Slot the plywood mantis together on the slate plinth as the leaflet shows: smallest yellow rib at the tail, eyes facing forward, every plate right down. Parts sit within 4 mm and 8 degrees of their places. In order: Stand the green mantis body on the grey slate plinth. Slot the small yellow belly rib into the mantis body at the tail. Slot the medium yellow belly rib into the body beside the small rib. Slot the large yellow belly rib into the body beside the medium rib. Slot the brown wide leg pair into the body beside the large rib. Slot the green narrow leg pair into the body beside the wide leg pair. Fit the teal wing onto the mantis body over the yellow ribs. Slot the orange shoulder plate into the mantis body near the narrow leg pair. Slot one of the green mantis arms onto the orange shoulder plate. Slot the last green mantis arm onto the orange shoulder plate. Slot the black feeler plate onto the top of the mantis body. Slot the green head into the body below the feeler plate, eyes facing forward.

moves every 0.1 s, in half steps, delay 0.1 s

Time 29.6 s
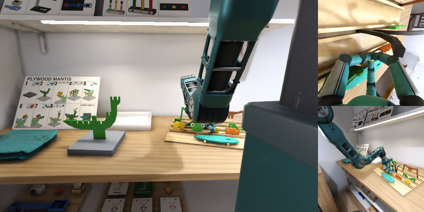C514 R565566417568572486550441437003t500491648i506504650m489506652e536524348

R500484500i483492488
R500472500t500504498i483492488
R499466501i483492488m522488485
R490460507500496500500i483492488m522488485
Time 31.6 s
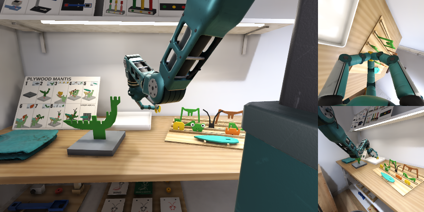C514 R494545434561570537577437492003t500490648i506504650m489506652e507511358

R393488477500468500500t499502499i482496489m524489484
R394488473499470499500t499502499i482496489m524489484
R394488468499470499500t499502499i482496489m524489484
R398488463500468500500t499502499i482497489m524489484
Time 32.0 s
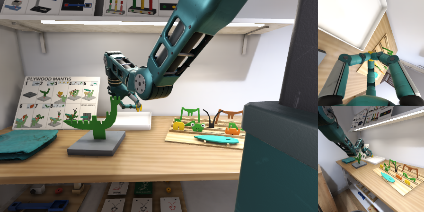C514 R472542430551570549577437510003t500490648i506504650m489506652e497508355

R399490459500468500500t499502499i482497489m524489484
R400488455500470500500t499502499i481497489m524489483
R402488450500470500500t499502499i481497489m524489483
R404490444499470501500t499502499i481497489m524489483
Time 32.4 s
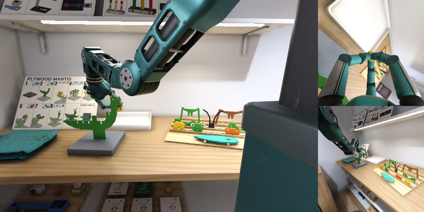C514 R450540422540570559572436527003t500490648i506504650m489506652e488504351

R407490442497470500500t499502499i481497489m524489483
R408492437499470499500t499502499i481497489m524489483
R412494436500472500500t499501500i481497489m524489483
R417498431500472500500t499501500i481498489m524489483
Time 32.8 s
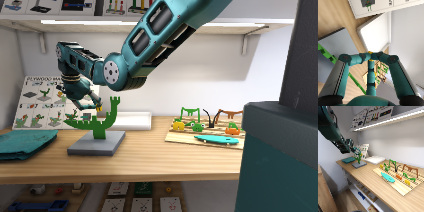C514 R430538411527570566565436542003t500490648i506504650m489506652e480500346

R425500434500474500500t499501500i481498489m524489483
R440506442500478500500t499501499i481498489m525489483
R456510457499482501500t499501499i481498489m525489483
R472516471499488501500t499501500i481498489m525489483
